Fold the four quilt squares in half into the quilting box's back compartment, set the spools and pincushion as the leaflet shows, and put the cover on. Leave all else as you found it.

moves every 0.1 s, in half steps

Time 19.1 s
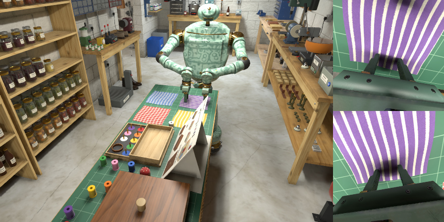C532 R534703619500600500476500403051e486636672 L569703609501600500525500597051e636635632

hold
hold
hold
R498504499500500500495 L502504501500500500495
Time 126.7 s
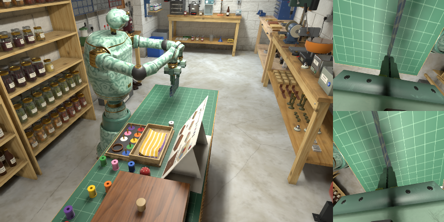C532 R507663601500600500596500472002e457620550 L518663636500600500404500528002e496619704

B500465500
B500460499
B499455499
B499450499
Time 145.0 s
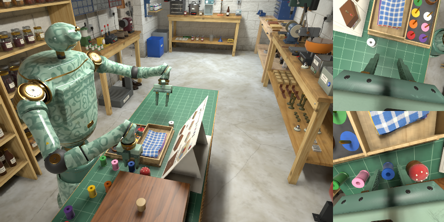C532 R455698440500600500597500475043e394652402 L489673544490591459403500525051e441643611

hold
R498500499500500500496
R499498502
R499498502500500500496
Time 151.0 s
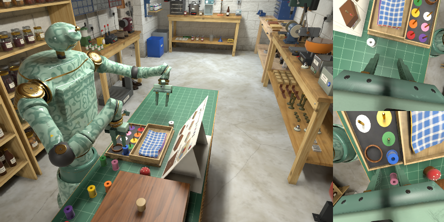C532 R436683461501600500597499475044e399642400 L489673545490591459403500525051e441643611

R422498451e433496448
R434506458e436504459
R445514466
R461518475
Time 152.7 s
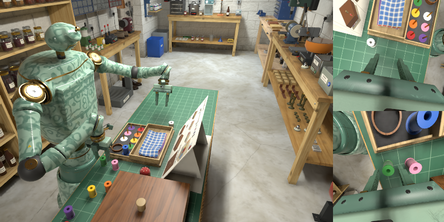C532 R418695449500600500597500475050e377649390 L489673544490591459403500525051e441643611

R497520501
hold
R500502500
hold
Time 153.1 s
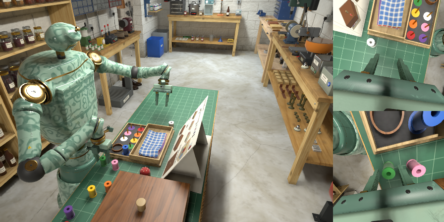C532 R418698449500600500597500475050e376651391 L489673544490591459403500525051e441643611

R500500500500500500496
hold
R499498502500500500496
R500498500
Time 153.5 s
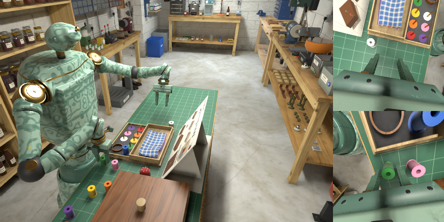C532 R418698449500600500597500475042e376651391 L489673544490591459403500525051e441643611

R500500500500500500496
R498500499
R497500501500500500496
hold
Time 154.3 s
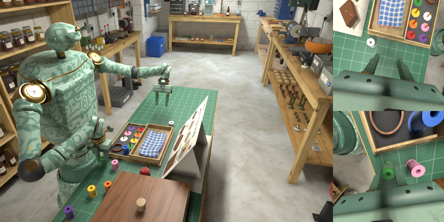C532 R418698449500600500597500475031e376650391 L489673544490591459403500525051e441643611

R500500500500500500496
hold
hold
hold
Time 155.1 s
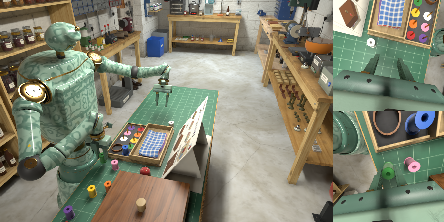C532 R418691449500600500597500475031e378648390 L489673544490591459403500525051e441643611

R510440510
R520440522
R534454534
R544472544
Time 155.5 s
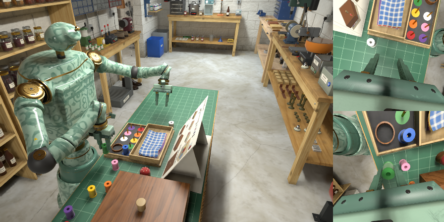C532 R423680454500600500597500475031e388640391 L489673544490591459403500525051e441643611

R549486549e568500543
R551494552e562506549
R552498555e558508552
R554498556e555504554
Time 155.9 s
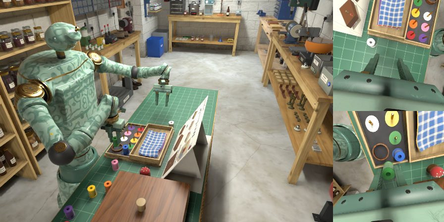C532 R434679465499600500597500475031e402640401 L489673544490591459403500525051e441643611

R553500553e549504556
R552500551e543504555
R544508544e533510549
R535514537e523516542
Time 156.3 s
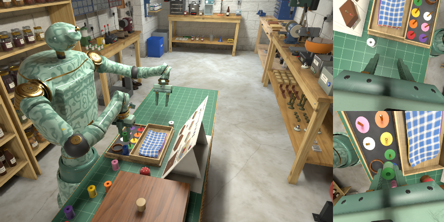C532 R444680476499600500597500475031e411641412 L489673544490591459403500525051e441643611

R526516528e512518533
R517514518
R509510509
hold
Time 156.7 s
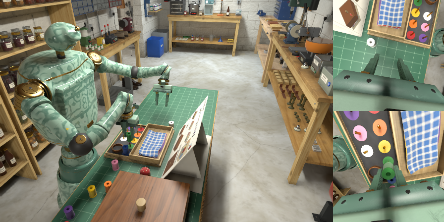C532 R447683479500600500597500475031e413644418 L489673545490591459403500525051e441643611

hold
hold
R498502499
R499504497
R499510497
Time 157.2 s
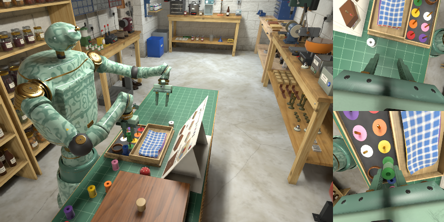C532 R447684479500600500597500475031e413644417 L489673544490591459403500525051e441643611

R498514499
R497516501
R500518500
R500522500
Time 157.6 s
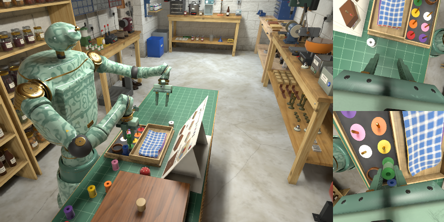C532 R447687479500600500597500475031e411647418 L489673544490591459403500525051e441643611

R500524500
R500522500
R500518500
R500516500
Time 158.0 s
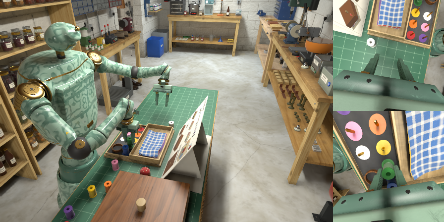C532 R447692479500600500597500475031e409650419 L489673544490591459403500525051e441643611

R500514500
R500512500
R500508500
R500504500
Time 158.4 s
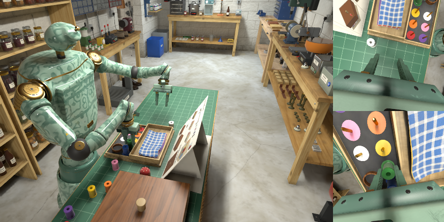C532 R447694479500600500597500475031e408652419 L489673544490591459403500525051e441643611

hold
hold
R500502500500500500510
R500502500500500500508
hold
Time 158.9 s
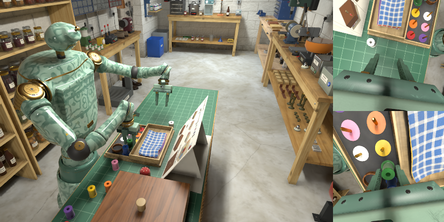C532 R447695479500600500597500475039e408652419 L489673544490591459403500525051e441643611

hold
hold
hold
R498482499e505494498
R498464499e512480495
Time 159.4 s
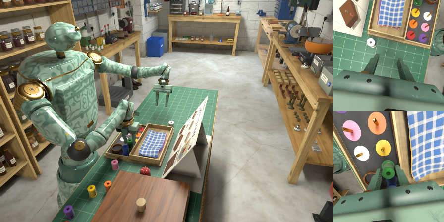C532 R447693479500600500597500475039e409652419 L489673544490591459403500525051e441643611

R498452495e516466488
R493450487e513460480
R482458461e495468459
R473472436e472478442
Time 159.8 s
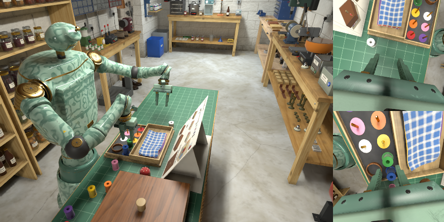C532 R445684473500600500597500475039e410645414 L489673545490591459403500525051e441643611

R468486424e457488436
R468494424e449494439
R468500424e444496443
R469500422e438496446
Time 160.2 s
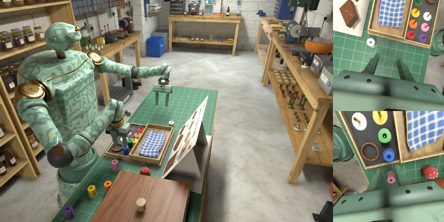C532 R439682457500600500597500475039e400644401 L489673545490591459403500525051e441643611

R468500419e434496449
R466500420499500502511e432494450
R466500420e430490453
R466500419e425488458
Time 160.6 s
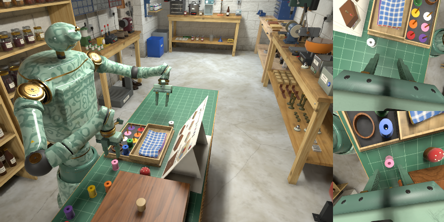C532 R432682440500600500597500475050e385642390 L489673544490591459403500525051e441643611

R466500419e425486462
R466500419
R468498419
R469498422
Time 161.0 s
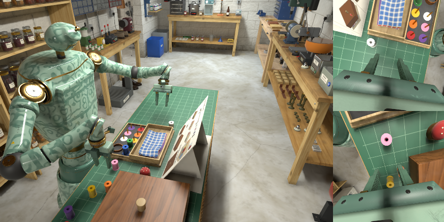C532 R426682423500600500597500476050e370639383 L489673544490591459403500525051e441643611

R468500424
R469502427
R473508436
R479514446
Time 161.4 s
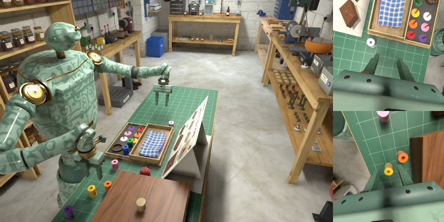C532 R420683409500600500597501476050e356632378 L489673544490591459403500525051e441643611

R484516462
R487514473
R494508486
hold
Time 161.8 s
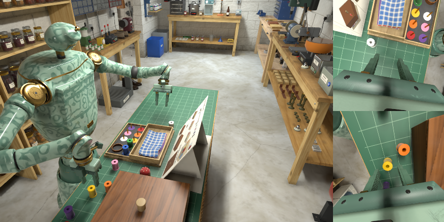C532 R418686404500600500597500476050e351629378 L489673544490591459403500525051e441643611

hold
R499500502
hold
R497508501
R496518500
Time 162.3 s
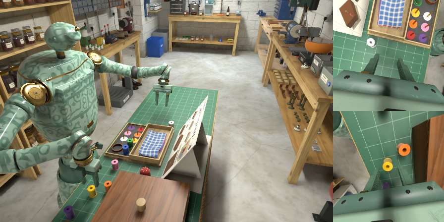C532 R418687404500600500597500476050e351629378 L489673544490591459403500525051e441643611

R496530500
R496536500
R498536499
R498534499e494520506
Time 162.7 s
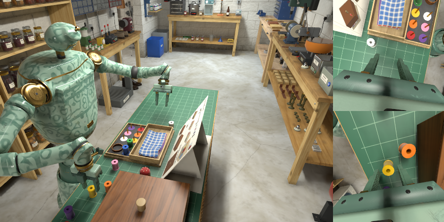C532 R418695404499600500597501475050e351632378 L489673544490591459403500525051e441643611

R498528499
R499520502
hold
R500502500
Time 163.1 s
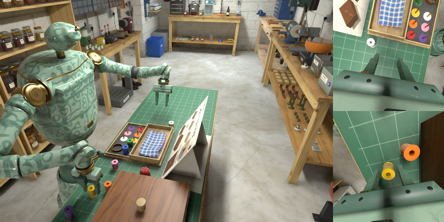C532 R418698404499600500597501475050e350635379 L489673544490591459403500525051e441643611

hold
R498500499500500500496
hold
R499498502498500499496
hold
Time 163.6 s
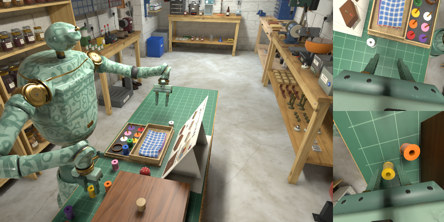C532 R418698404500600500597500475043e350635379 L489673544490591459403500525051e441643611

R500498500500500500496
hold
R500500500500500500496
hold
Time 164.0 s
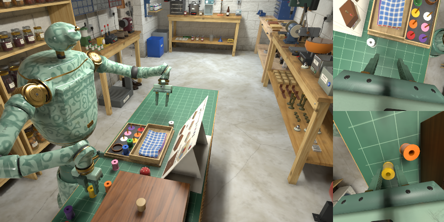C532 R418698404500600500597500475035e350635379 L489673544490591459403500525051e441643611

R497500501500500500496
hold
R500498500501500498496
R500498500
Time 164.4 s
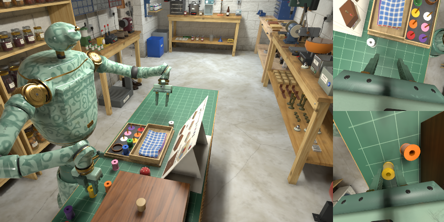C532 R418698404500600500597500475030e350635379 L489673544490591459403500525051e441643611

R500500500500500500496
hold
hold
hold
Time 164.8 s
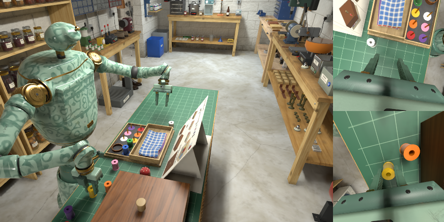C532 R418698404500600500597500475030e350635379 L489673544490591459403500525051e441643611

R497482501
R497466501
R500450500
R503442504
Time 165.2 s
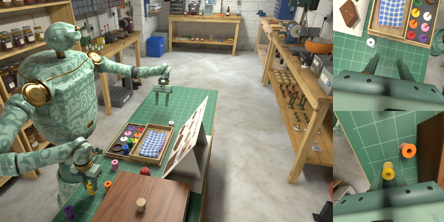C532 R417692404500600500597500475030e350632378 L489673544490591459403500525051e441643611

R505436516
R512438533
R518456551
R523476562
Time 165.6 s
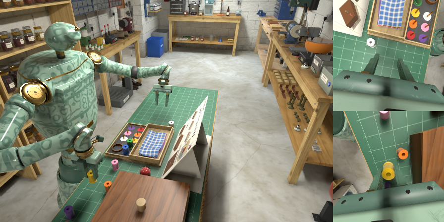C532 R420681410500600500597500475030e355631378 L489673544490591459403500525051e441643611

R526490566
R526496566
R527498569
R526500571
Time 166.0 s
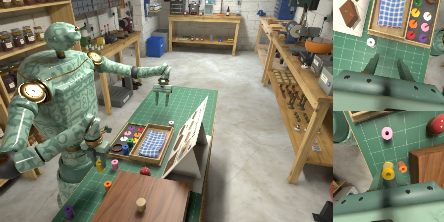C532 R425679424500600500597500475030e368636381 L489673544490591459403500525051e441643611

R528500574
R527500576e571522533
R527498576e571520536
R527498576e571514538
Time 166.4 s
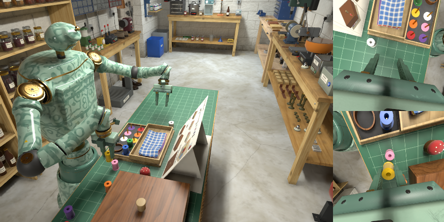C532 R431679440500600500597500475030e383640388 L489673544490591459403500525051e441643611

R529498577e570508542
R531498578e568506548
R529500577
R529500577
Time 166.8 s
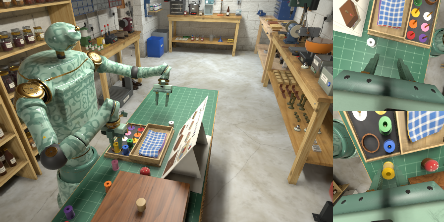C532 R437679456500600499597500475030e398641398 L489673544490591459403500525051e441643611

R528498579
R529498577
R527498576e550506563
R528498574
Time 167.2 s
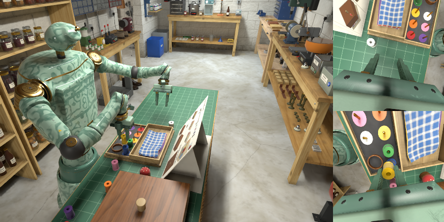C532 R443679472500600499597500475030e410641410 L489673544490591459403500525051e441643611

R527500573
R527500569
R522506560
R517514548e515518549
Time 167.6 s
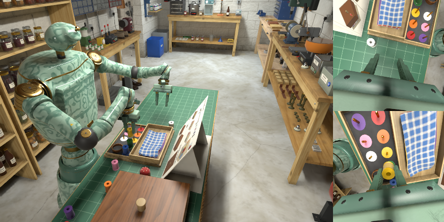C532 R449680486500600499597500475030e418641423 L489673545490591459403500525051e441643611

R512518536
R508516527
R504508514
hold
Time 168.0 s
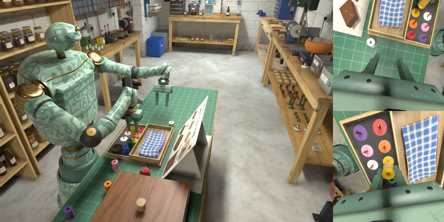C532 R451683492500600500597500475030e419644430 L489673545490591459403500525051e441643611

hold
R501500503
R502504505
R500508504
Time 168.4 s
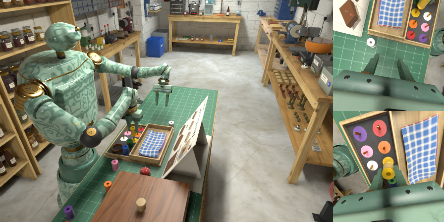C532 R451684493500600500597500475030e419644430 L489673544490591459403500525051e441643611

R499512502
R498516499
R498518499
R499522502
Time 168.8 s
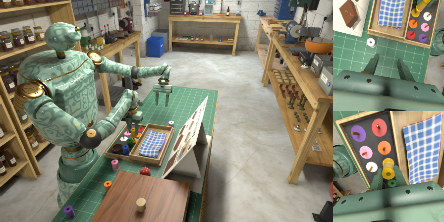C532 R451687493500600500597500475030e418647431 L489673544490591459403500525051e441643611

R500526500
R498532499
R499534497
R500526500e485526508
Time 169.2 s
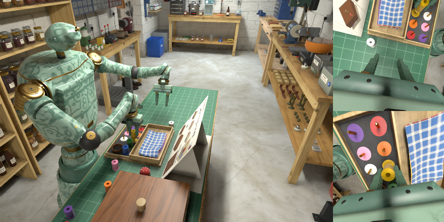C532 R451692493500600500597500475031e416650431 L489673544490591459403500525051e441643611

R500514500
R500512500
R502510501
hold
